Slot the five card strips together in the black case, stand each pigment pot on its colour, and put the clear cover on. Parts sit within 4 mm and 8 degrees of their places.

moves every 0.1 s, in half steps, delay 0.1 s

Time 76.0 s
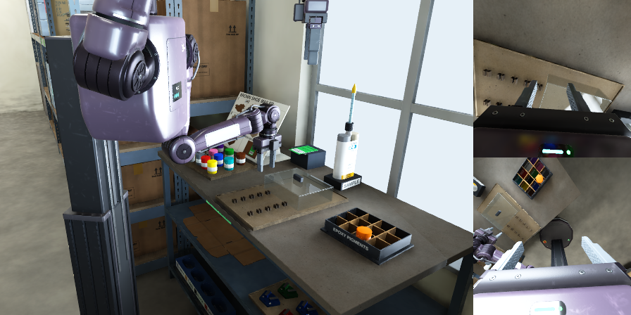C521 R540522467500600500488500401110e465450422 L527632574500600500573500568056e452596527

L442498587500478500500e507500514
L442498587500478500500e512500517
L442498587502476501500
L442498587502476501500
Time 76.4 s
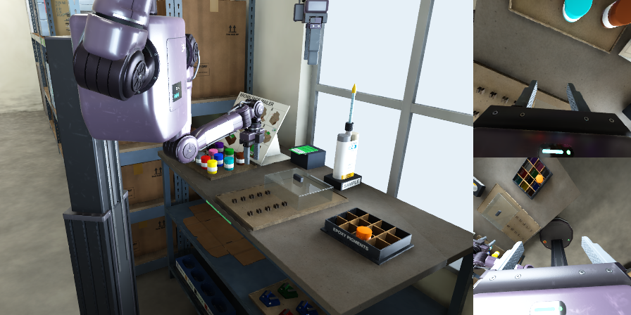C521 R540522467500600500488500401110e465450422 L514632594500600500559500580056e453596528

L443498585500476500500
L442496587500476500500
L442496587502476501500
L442498587503476500500
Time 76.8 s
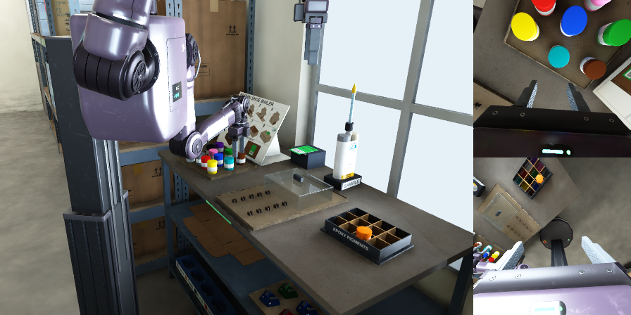C521 R541522467500600500488500401110e465450422 L502632614500600499543501590056e457595536

L442498587503478500500
L442498587502478501500
L442496587500476500500
L443496585500476500500
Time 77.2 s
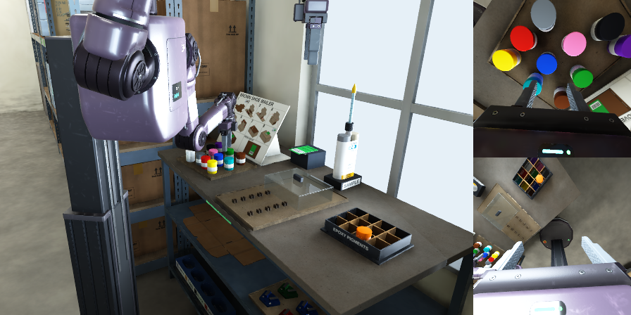C521 R540522467500600500488500401110e465450422 L489632634500600500526500597056e459593548

L443498585503476500500
L442498587503476500500
L445500584502478501500
L455502564502486501500
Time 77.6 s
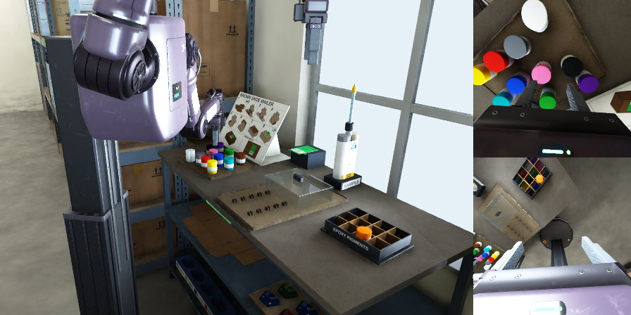C521 R541522467500600500488500401110e465450422 L476632653501600500508500600056e460587563

L467506543
L482504522
hold
hold
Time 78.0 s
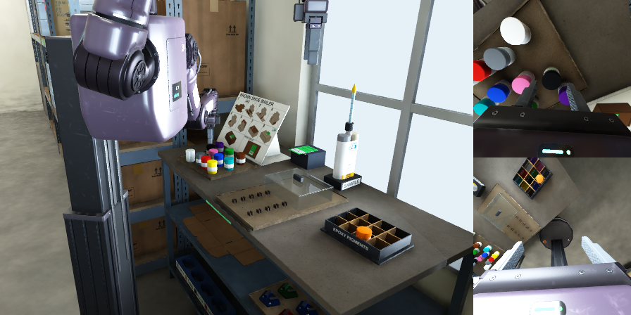C521 R540522467500600500488500401110e465450422 L470634662500600500504500600056e460581572

hold
hold
hold
hold
